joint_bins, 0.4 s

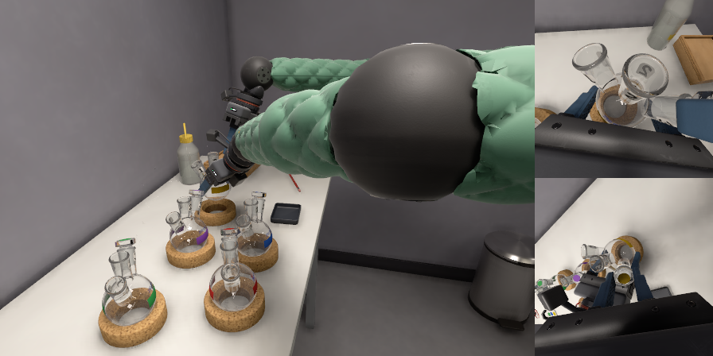R joints 80 42 -77 82 84 -70 51, 978 -242 179, 29 29 -91, -17 -92 -35, 30. L joints 91 6 -110 68 59 -39 -122, 1016 -206 92, 62 -32 -72, -45 -89 1, 84. Torso joints 660. Camera 664 521 463, 25 -88 -41, -96 -26 -3

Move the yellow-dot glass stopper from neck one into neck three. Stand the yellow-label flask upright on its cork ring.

128 128 128 127 128 127 127 100 128 128 128 128 128 128 128 154 128
